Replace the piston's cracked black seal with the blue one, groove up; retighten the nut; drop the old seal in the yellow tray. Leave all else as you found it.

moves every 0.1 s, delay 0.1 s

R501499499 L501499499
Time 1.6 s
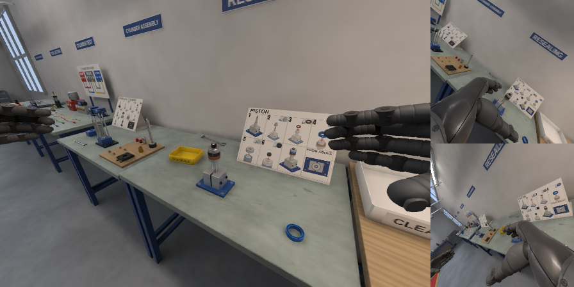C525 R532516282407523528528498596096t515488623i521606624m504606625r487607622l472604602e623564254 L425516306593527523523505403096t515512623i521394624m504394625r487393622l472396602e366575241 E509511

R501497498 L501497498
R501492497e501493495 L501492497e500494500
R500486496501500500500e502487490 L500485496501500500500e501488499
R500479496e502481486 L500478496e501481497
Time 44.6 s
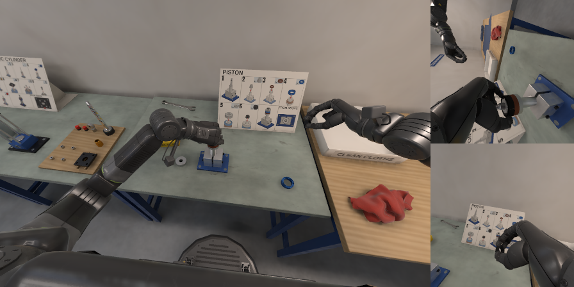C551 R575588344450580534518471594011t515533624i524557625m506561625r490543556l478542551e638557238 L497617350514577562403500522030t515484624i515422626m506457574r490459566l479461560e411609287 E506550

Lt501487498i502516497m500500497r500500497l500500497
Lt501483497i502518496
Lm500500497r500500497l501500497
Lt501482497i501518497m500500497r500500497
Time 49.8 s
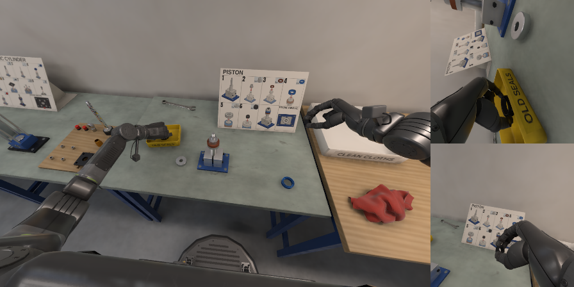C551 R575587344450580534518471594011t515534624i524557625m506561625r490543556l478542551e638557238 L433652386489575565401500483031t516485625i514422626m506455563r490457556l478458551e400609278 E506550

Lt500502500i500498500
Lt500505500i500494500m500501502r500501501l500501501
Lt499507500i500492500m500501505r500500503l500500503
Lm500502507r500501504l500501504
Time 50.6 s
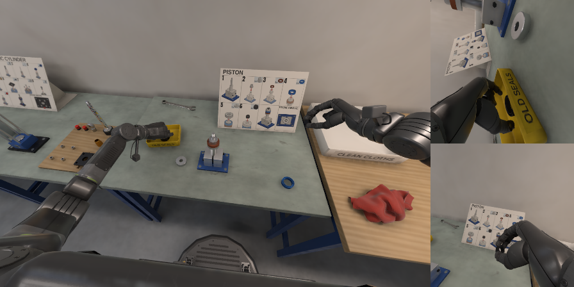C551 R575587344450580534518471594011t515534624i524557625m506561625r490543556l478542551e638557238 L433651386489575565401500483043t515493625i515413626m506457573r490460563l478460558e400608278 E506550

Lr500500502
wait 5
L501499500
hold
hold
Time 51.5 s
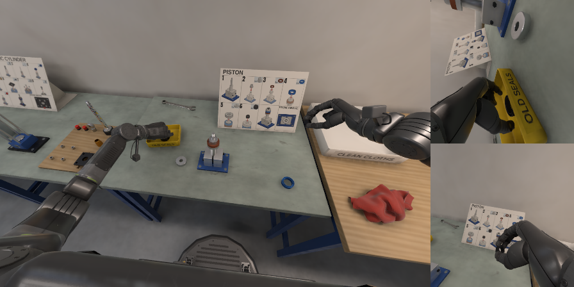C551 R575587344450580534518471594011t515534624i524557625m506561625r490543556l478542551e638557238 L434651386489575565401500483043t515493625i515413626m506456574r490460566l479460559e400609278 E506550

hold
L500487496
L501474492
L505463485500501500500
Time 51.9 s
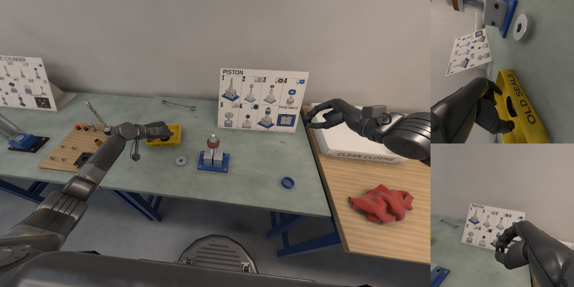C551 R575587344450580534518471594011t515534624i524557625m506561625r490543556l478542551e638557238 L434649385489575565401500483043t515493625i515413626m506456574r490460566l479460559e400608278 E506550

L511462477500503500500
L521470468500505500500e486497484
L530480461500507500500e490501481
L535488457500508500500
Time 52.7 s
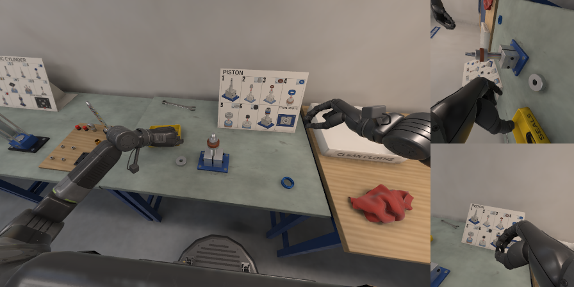C551 R575587344450580534518471594011t515534624i524557625m506561625r490543556l478542551e638557238 L455632359499575566400500498043t515493625i515413626m506456574r490460566l479460559e390607266 E506550

L536491457500508500500
L536490457500509500500e505508491
L536491457500509500500
L536491457500508500500
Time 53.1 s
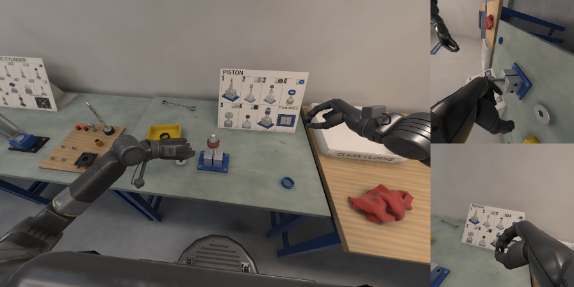C551 R575587344450580534518471594011t516534624i524557625m506561625r490543556l478542551e638557238 L470628342506575566400500510043t515493625i515413626m506456574r490460566l479460559e390609262 E506550

L537492458500508500500
L542495465500508499500
L547500474499509499500
L552505485499509500500e540523515
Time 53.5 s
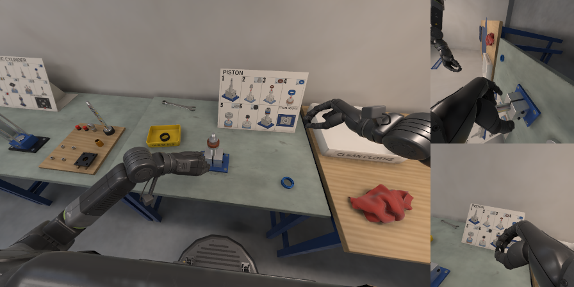C551 R575587344450580534518471594011t516534624i524557625m506561625r490543556l478542551e638557239 L486626326514574565402500520043t515493625i515413626m506456574r490460566l479460559e396613260 E506550

L553510494500508500500e545522517
L555512498500508500500e546519517
L555513499500508500500e545514518
L555512499500508500500e545510517
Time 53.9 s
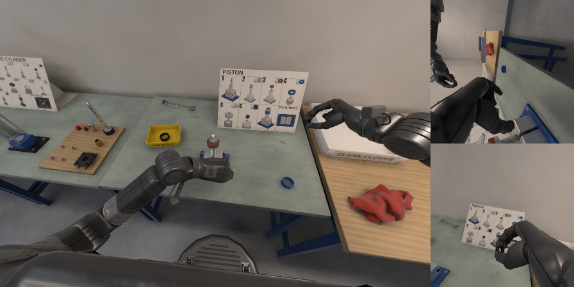C551 R575587344450580534518471594011t516534624i524557625m506561625r490543556l478542551e638557238 L508630323521575563405499531043t515493625i515413626m506456574r490460566l479460559e412622267 E506550

L554512498500508499500e543508515
L554512498500509499500e543505514
L554512498500509499500
L554512499500508499500
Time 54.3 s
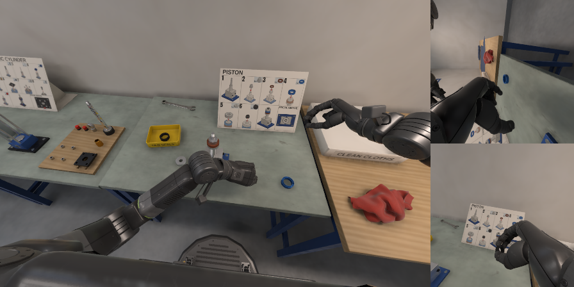C551 R575587344450580534518471594011t516534624i524557625m506561625r490543556l478542551e638557238 L530635323528575560409500542043t515493625i515413626m506456574r490460566l479460559e430625273 E506550

L554512499500508499500
Rt500515495 L554512499500508500500
L553511498500508500500
L550511498500507499500e537487516
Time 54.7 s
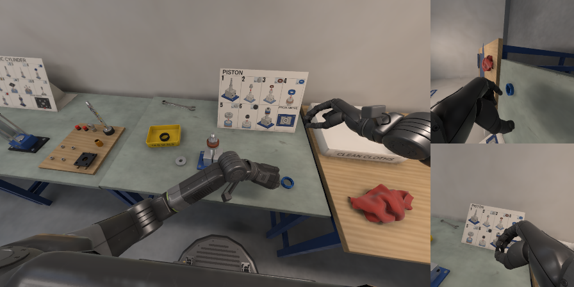C551 R575587344450580534518471594011t516534624i524557625m506561625r490543556l478542551e637557238 L552640322534575557414499552043t515493625i515413626m506456574r490460566l479460559e446624279 E506550

L545510498500507499500e530482522
L535508499500506499500e522480524
L526505500500504499500e516482521
L514503501e509487514
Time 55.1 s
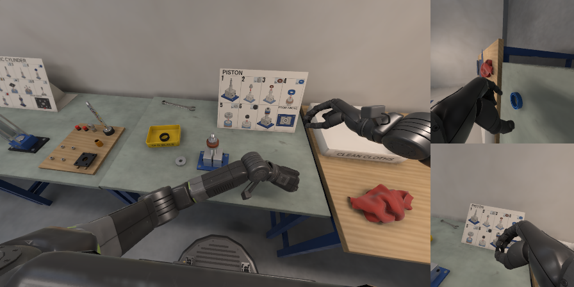C551 R574588344450580534518471594011t516534624i524557625m506561625r490543556l478542551e637557239 L569645322539575554419499559043t515493625i515413626m506456574r490460566l479460559e459618287 E506550

L505501500e503492510
L500499500e500494508
L499499500e499495507
L499499500500501500500
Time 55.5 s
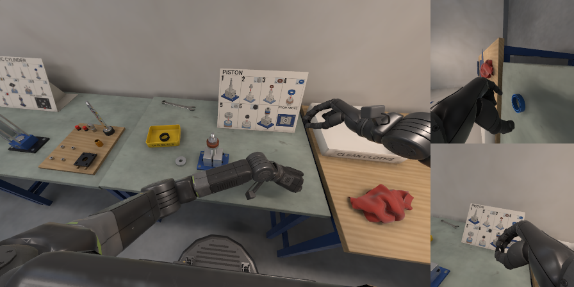C551 R574588344450580534518471594011t516534624i524557625m506561625r490543556l478542551e637557239 L572645322540574554420500560043t515493625i515413626m506456574r490460566l479460559e461614292 E506550

hold
L499499500
hold
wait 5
L503506500e504496503
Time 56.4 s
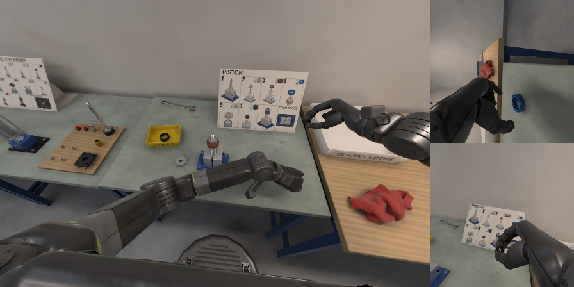C551 R574588344450580534518471594011t516534624i524557625m506561625r490543556l478542551e637557239 L572645322540574553420500560043t515493625i515413626m506456574r490460566l479460559e460613293 E506550

L507513500e507493507
L508515501e507492507
L505513502e506494506
L503511503e505494504
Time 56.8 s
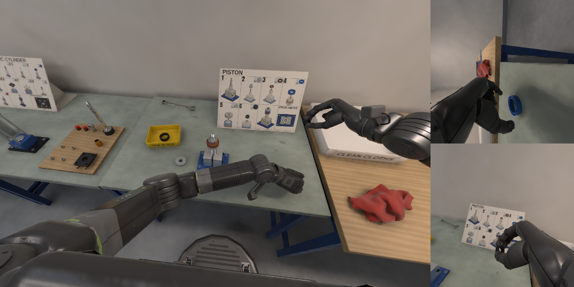C551 R574587344450580534518471594011t516534624i524557625m506561625r490543556l478542551e637557238 L574650322540575553420500560043t515493625i515413626m506456574r490460566l479460559e462611295 E506550

L502511503e504494504
L502510502e505494504
L501509502e504495504
L500506502
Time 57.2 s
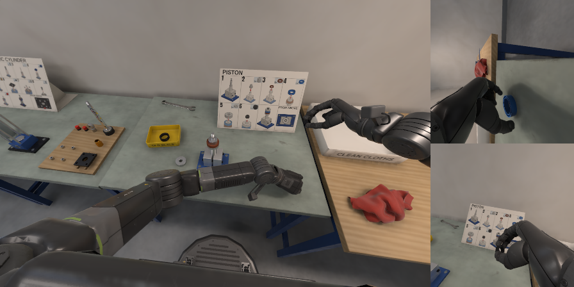C551 R574587344450580534518471594011t516534624i524557625m506561625r490543556l478542551e637557238 L576655323540574554420500560043t515493625i515413626m506456574r490460566l479460559e463609297 E506550

hold
Rt499515495
hold
hold
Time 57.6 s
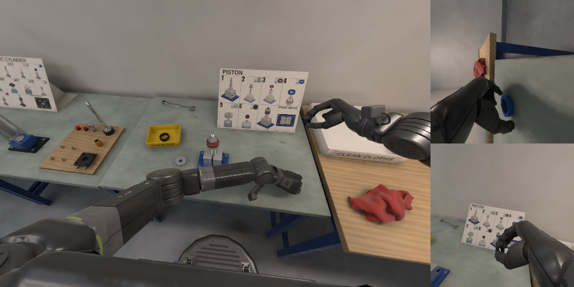C551 R574587344450580534518471594011t515534624i524557625m506561626r490543556l478542551e637557238 L576656324540574553420500560043t515493625i515413626m506456574r490460566l479460559e464608297 E506550

Lt500497500i500502500
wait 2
Lt500497500i500503500
hold
Lt500497500
Lt500497500i500503500
Lt500497500i500504500
Lt500497500
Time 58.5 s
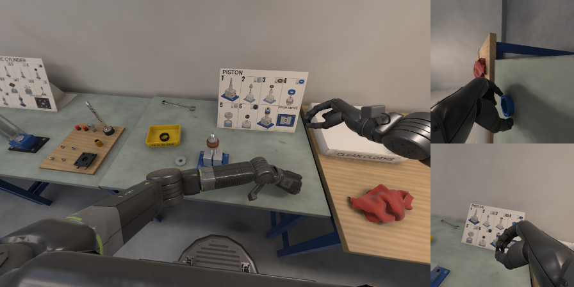C551 R574587344450580534518471594011t515534624i524557625m506561626r490543556l478542551e637557238 L576656324540574553420500560035t515487625i515418626m506456574r490460566l479460559e464608297 E506550

Lt500497500i500506500
Lt500496500i500506500
Lt500500499i500502500
Lt501493499i501507499
Lt501486498i502513497m500500497r500500497l500500497
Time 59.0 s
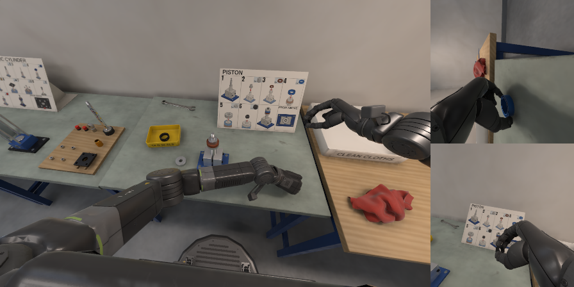C551 R574587344450580534518471594011t515534624i524557625m506561626r490543556l478542551e637557238 L576656324540574553420500560031t515485625i515423626m506456574r490460566l479460559e464608297 E506550

Lt501482497i502518496
Li502516497m500500497r500500497
Lt502481497i502517497m500500497r500500497l501499498
Lm500500497l501499498
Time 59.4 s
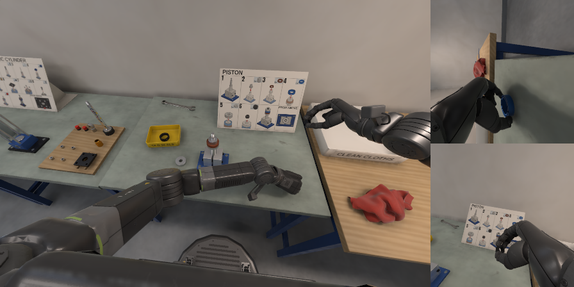C551 R574587344450580534518471594011t515534624i524557625m506561626r490543556l478542551e637557238 L576656324540574553420500560028t515484624i515425625m506456570r490460562l479460556e464608297 E506550

Lm500500497r500500497l501499498
Lm500500497r500499497l500500498
hold
L499497500m500500497r500499498l500500498
L499489500e499493507
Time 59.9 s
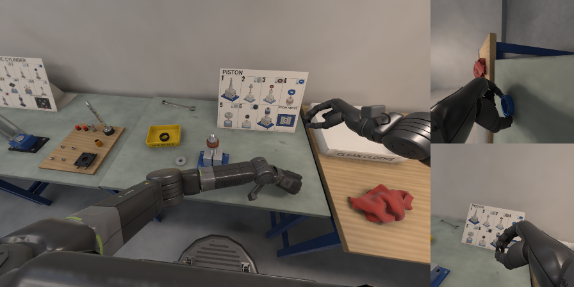C551 R574587344450580534518471594011t515534624i524557625m506561626r490543556l478542551e637557238 L576656324540574553420500560028t515483624i516425625m506456566r490459559l479459553e464608297 E506550

L499478500e497485515
L499470500m500499498r500499499l500499499e496477521
L497465500e494472524
L488465503500499500500e487474523
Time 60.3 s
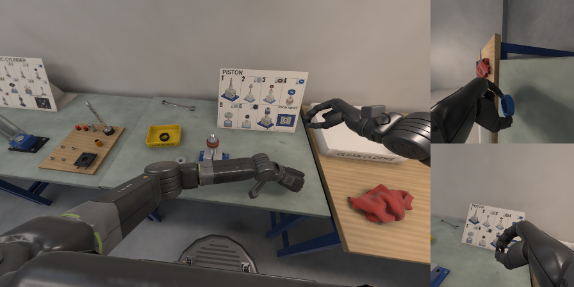C551 R574587344450580534518471594011t515534624i524557625m506561626r490543556l478542551e637557238 L576649324540574554420500560028t515483624i516425625m506456563r490459557l478459552e462603302 E506550

L477466507500497500500r499499499e477481518
L466468510500494500500
L459469512500493500500
L455469514500492500500
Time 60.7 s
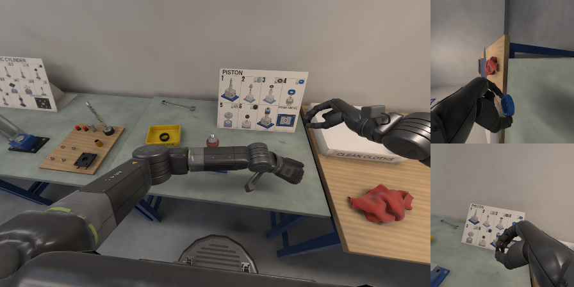C551 R574588344450580534518471594011t515534624i524557625m506561626r490543556l478542551e637557238 L568636326538574555418500557029t515483624i516425625m506455562r490458556l478458551e454595309 E506550

L454469515500493500500
L454468515500492500500e461494502
L453468516500492500500e462493500
L453469515500492500500
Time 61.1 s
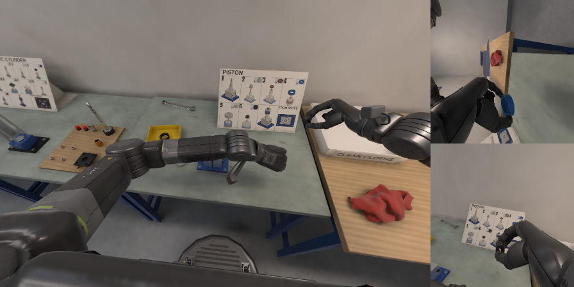C551 R575588344450580534518471594011t515534624i524557625m506561626r490543556l478542551e637557238 L550624332532574559412500548029t515483624i516425625m506455562r490457556l478458551e438592311 E506550

R497499500t501515494i498494498m500490495 L453468516500492500500
R488505501500499500500 L453468515500492500500
R476512503500497499500 L453468515499492500500
R465519505500495499500 L453470515499492500500
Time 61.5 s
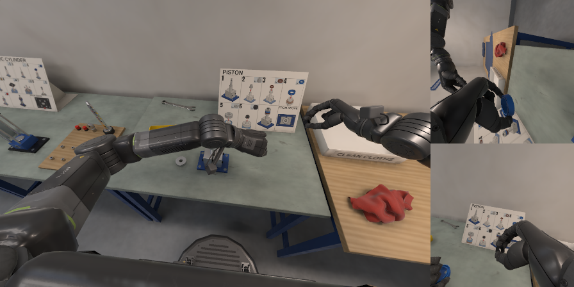C551 R573588344450580534518471594011t515534624i523557625m507561625r490543556l478542551e637558239 L532611338526574562408500538029t515483624i516425625m506455562r490457556l478458551e422588311 E506550

R457522507500494499500 L452472516500492501500
R453525508500494499500e489523535 L453479516500493501500
R451526508500494498500 L453488516500494500500
R454525507501494498500 L456496515500495500500
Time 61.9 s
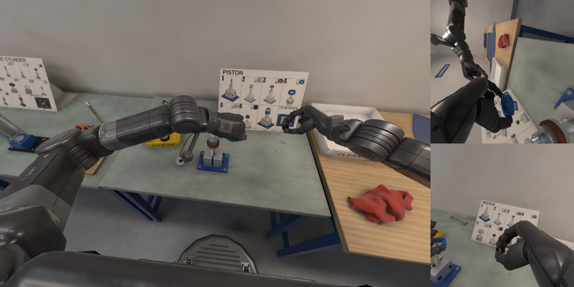C551 R558597346449580530510471595011t515533624i523557625m507561625r490543556l478542551e634566251 L513601344519574564404500528029t515483624i516425625m506455562r490457556l478458551e408580307 E506550

R458522506500495499500 L461504513500496500500
R466518505500496499500 L474514508
R473513504500496499500 L486524503500498500500
R485508502 L495527500
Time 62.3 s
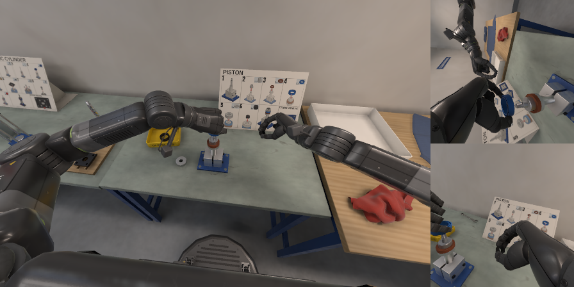C551 R542606349448581526503471596011t515533624i523557625m507561625r490543556l478542551e628575263 L499602349516574565403500523029t515483624i516425625m506455562r490457556l478458551e397578300 E506550

L499522500
L500513499
hold
hold
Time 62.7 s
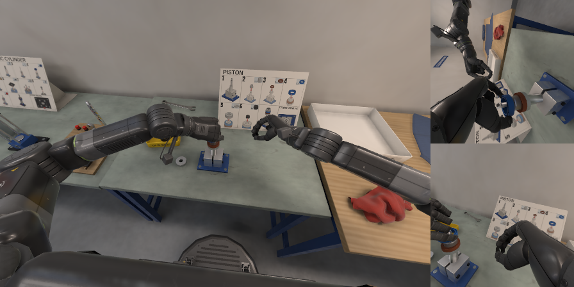C551 R538609349448582525501471596011t515533624i523557625m507561625r490543556l478542551e626578266 L497611350515575565402500522029t515483624i516425625m506455562r490457556l478458551e396582298 E506550

hold
hold
Lt503482497
hold
R501498499 L500499499
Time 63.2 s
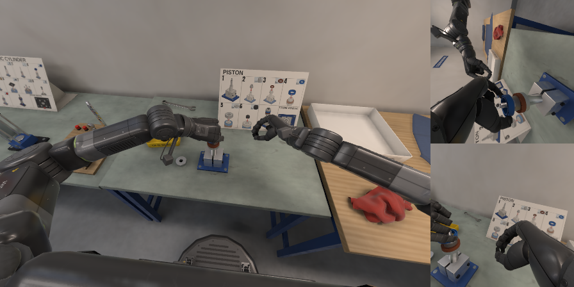C551 R538609349448582525501471596011t515533624i523557625m507561625r490543556l478542551e626578266 L497612349515574565402500522029t516483624i516425625m506455562r490457556l478458551e396582298 E506550

L501499499
hold
L500499499
hold
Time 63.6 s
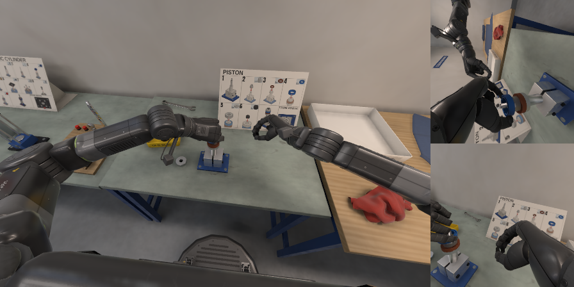C551 R538609349448582525501471596011t515533624i523557625m507561625r490543556l478542551e626577265 L498612349515574565402500522029t517484624i516425625m506455562r490457556l478458551e396583298 E506550

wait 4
L500499501
L501500502
L502500502t500482497
L501501501
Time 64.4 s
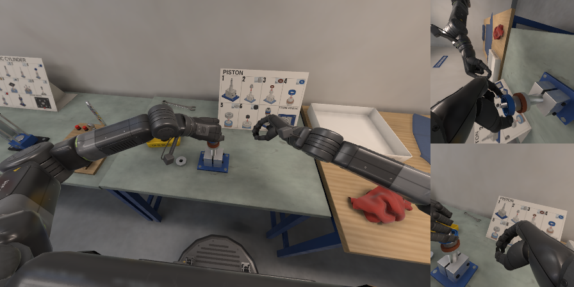C551 R538609349448582525501471596011t515533624i523557625m507561625r490543556l478542551e626577265 L498612350515574565402500522029t517484624i516425625m506455562r490457556l478458551e396583298 E506550

L500501500
L499502499500498500500
L500503499500495500500
L500503499500491500500
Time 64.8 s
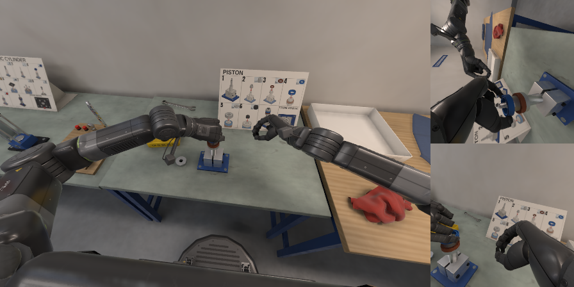C551 R538609349448582525501471596011t515533624i523557625m507561625r490543556l478542551e626577265 L498613350514575565402500521029t516483624i516425625m506455562r490457556l478458551e397583298 E506550

L501503499500489500500
L501503499501488500500
L501504499501488500500
L500505499500489500500
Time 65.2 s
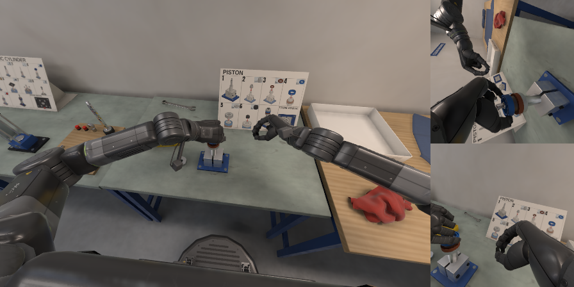C551 R538609349448582525501471596011t515533624i523557625m507561625r490543556l478542551e626577265 L498615351504574567400500506029t516483624i516425625m506455562r490457556l478458551e399587298 E506550

L501505499500491500500
L500505499500492500500
L500504499500494500500
L500502499500496500500
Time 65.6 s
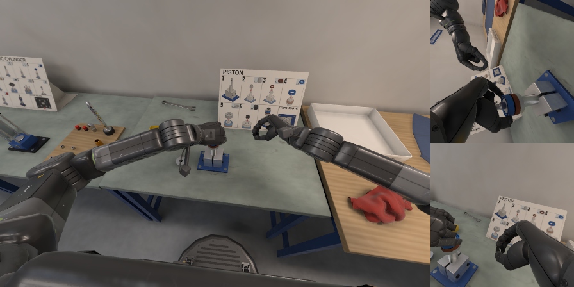C551 R538609349448582525501471596011t515533624i523557625m507561625r490543556l478542551e626577265 L498617350496575567400500494029t516483624i516425625m506455562r490457556l478458551e402592297 E506550

hold
hold
hold
Rt502515495m499490496
L499500499
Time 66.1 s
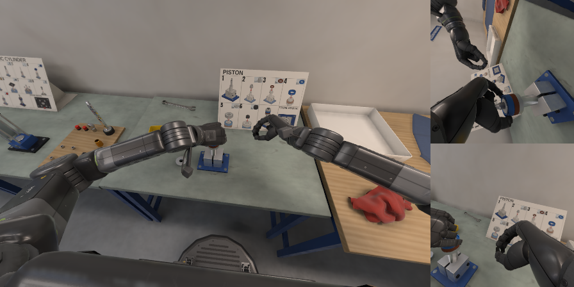C551 R538609349448582525501471596011t515533624i523557625m507561625r490543556l478542551e626577265 L498617350494574566400500491029t515483624i516425625m506455562r490457556l478458551e403593297 E506550

hold
hold
Lt501491499i500509499
L499500500t501500500i500501500
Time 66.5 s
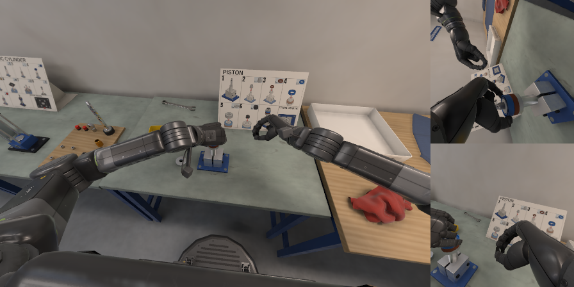C551 R538609349448582525501471596011t516533624i523557625m506561625r490543556l478542551e626577265 L498617350494574566400500491029t515484624i515424626m506455562r490457556l478458551e403593297 E506550

Lt500501500i500499500
L499500500t500501500i500499500
Lt500502500i500498500
Lt500503500
Lt500508500i500492500m500501504r500501502l501502502
Lt500506500m500501506r500502506l500501503
Rt500515495i499495498 Lm500500506l500502506
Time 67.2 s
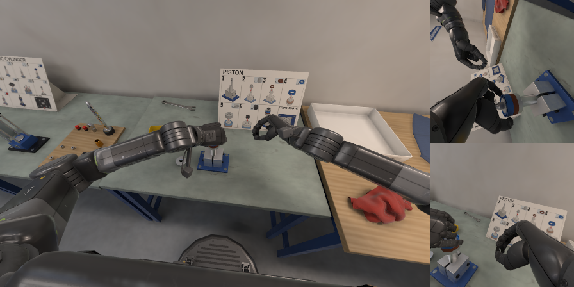C551 R538609349448582525501471596011t516533624i523557625m506561625r490543556l478542551e626577265 L498618351494575566400500491037t515489624i515419626m506456563r490458557l478459552e403593297 E506550

Lm500500506
Lm500500506r500500502l500500503
Lm500501504r500500502l501500502
Lm500500503r500500502
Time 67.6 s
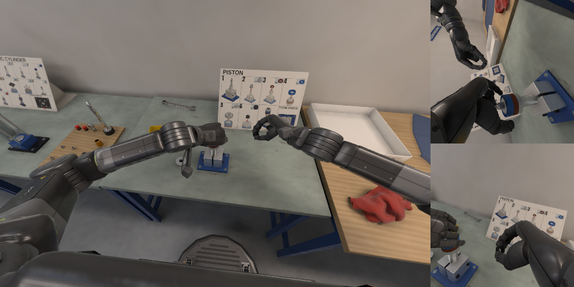C551 R538609349448582525501471596011t515533624i523557625m506561625r490543556l478542551e626577265 L498618350494575566400500491043t515493624i515414626m506457571r490459562l478461557e403593297 E506550

Lm500499503r500500502
Lm500499503r500500502l500500501
L500498500
L500489496
L500477491
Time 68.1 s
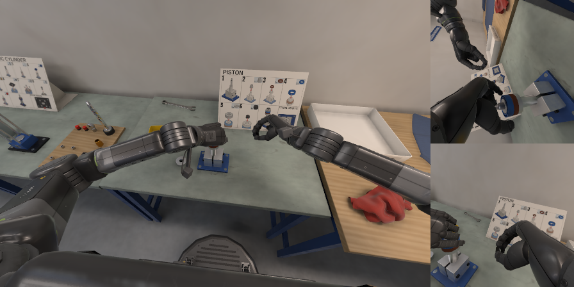C551 R538608349448582525501471596011t515533624i523557625m506561625r490543556l478542551e626577266 L498617350494574567400500491043t515493624i515414626m506456575r490460566l478461560e403593297 E506550

L499466485
L494462483m500500499
L479470484500501500500
L461482488499501500500
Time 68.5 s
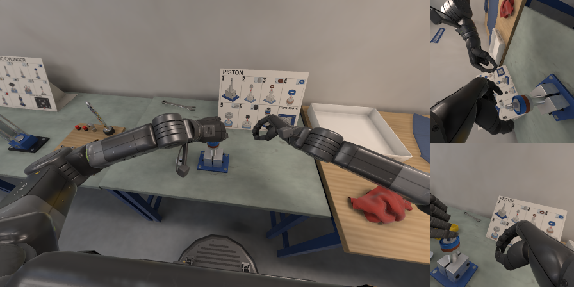C551 R538609349448582525501471596011t515533624i523557625m506561625r490543556l478542551e626577265 L497605345495574567400500492043t515493624i515414626m506456575r490460566l478461560e402589299 E506550

L449498493498502500500
L447509497498502500500
L453523500498503500500
L460533502498503500500
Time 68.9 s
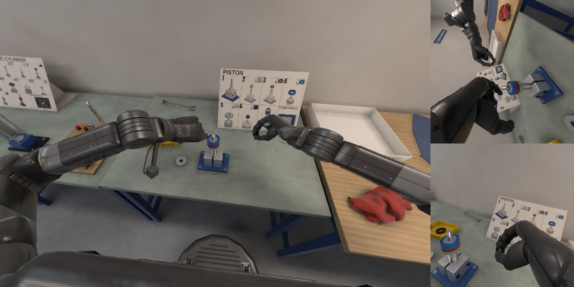C551 R538608349448582525501471596011t515533624i523557625m506561625r490543556l478542551e626577265 L478605342496576565400500494043t515493624i515414626m506456575r490460566l478461560e386581288 E506550

L466541504498503500500
L469544504497503500500
L473546504
L478547503498502500500
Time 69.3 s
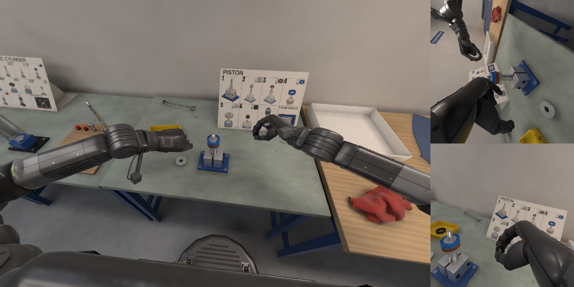C551 R538608349448582525501471596011t515533624i523557625m506561625r490543556l478542551e626577266 L465621344499578563400500498043t515493624i515414626m506456575r490460566l478461560e376577275 E506550

Rt499515496 L487546502
L495543501
L500534501
L500525501
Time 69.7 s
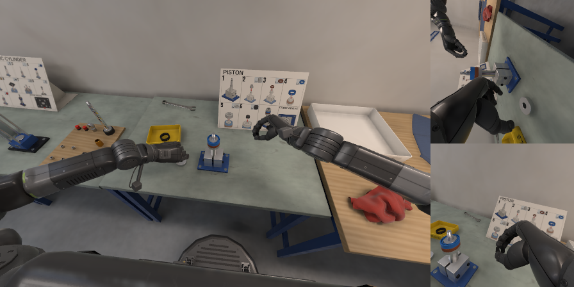C551 R538608349448582525501471596011t515533624i523557625m506561625r490543556l478542551e626577266 L460639345500579562400500500043t515493624i515414626m506456575r490460566l478461560e376580272 E506550

L500514500
L500506499
L500501500
hold
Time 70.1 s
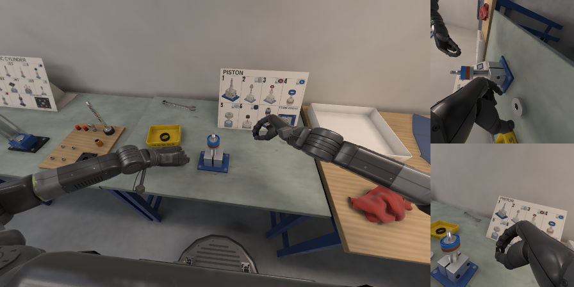C551 R538608349448582525501471596011t514533624i523557625m506561625r490543556l478542551e626577266 L460644345500579562400500500043t515493624i515414626m506456575r490460566l478461560e377583272 E506550

hold
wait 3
L501498500
hold
hold
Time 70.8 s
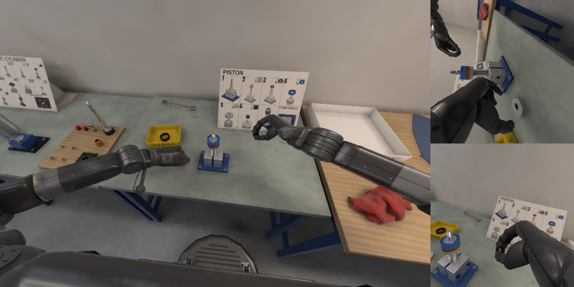C551 R538608349448582525501471596011t514533624i523557625m506561625r490543556l478542551e626577266 L460644345500579562400500500043t515493624i515414626m506456575r490460566l478461560e377583272 E506550

hold
L501507503
L501515506
L501518506e506505507
L500514505e504503506
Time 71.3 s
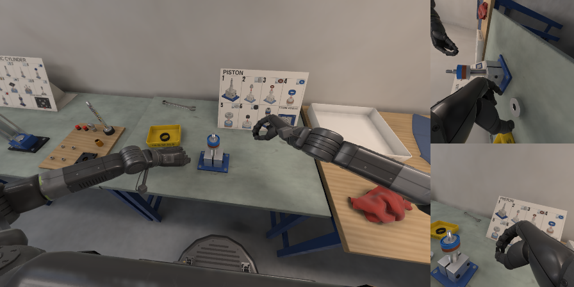C551 R538608349448582525501471596011t514533624i523557625m506561625r490543556l478542551e626577266 L461648347500579562400500500043t515493624i515414626m506456575r490460566l478461560e378585273 E506550

L500511505e504504504
L500511504e504505503
R500499499 L500510504
L500510504
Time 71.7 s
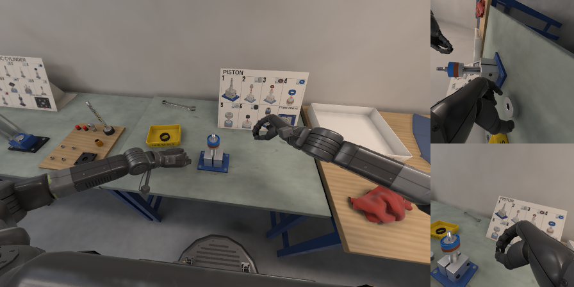C551 R538608349448582525501471596011t514533624i523557625m506561625r490543556l478542551e626577266 L461653348500579562400500500043t515493624i515414626m506456575r490460566l478461560e380586275 E506550

hold
Rt501516495i500496499 L500502501
hold
hold
